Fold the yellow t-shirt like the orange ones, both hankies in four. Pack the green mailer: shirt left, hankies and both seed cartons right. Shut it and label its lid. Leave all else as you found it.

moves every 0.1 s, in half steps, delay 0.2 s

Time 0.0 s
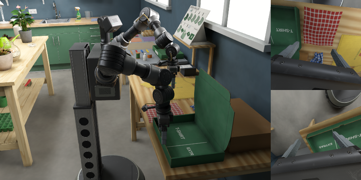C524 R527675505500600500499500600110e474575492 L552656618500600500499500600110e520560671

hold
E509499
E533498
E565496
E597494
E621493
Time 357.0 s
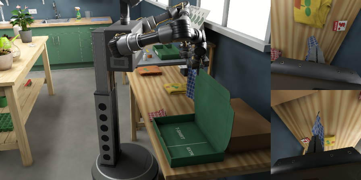C524 R598652639509594532402514486002e554564572 L591652684514599499598486515002e587558740

R498500498 L498500500502500500500
R496502499 L494502501506500501500
R493504497498500500500 L492502500509500502500e494490473
R491504498 L490502500513498502500e490480461
R487506496496500499500 L488502500517498503500e485474448
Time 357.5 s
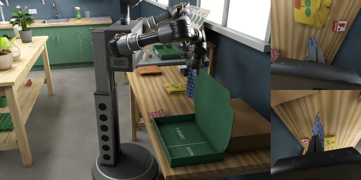C524 R597652639508594532402514486002e553564572 L591652684514599502598486515002e586558737

R485506497 L486502501519498502500e484480442
R485506497496500499500 L486502501521498504500e486490442
R487506496 L486502501521496504500e483488438
R487506496496500499500 L485502499521496504500e479482435
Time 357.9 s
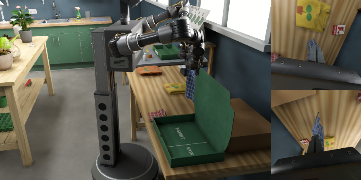C524 R595653639509595530402514485002e553564572 L588653684512599512598486515002e584554729

R485508497 L486504501521498502500e479488439
R487506496496500501500 L486502501519498502500
R489504496 L488500500515498501500
R494502499498500500500 L492500502511498502500
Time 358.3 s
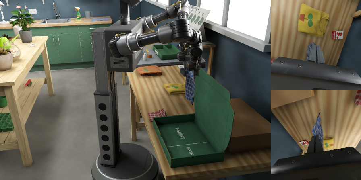C524 R592655638509596528402514485002e553564571 L585653684509595528598486515002e580552713

R494502501498500498500 L495502503509500502500
R496502501 L496502501504500501500
hold
hold
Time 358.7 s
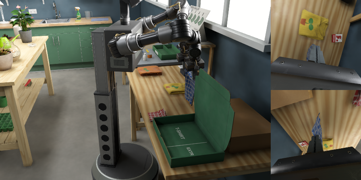C524 R591656638510596526402514485002e553563572 L584654684508593536598486514002e579553709

hold
hold
hold
R502500500502500500500 L502500502502500500500
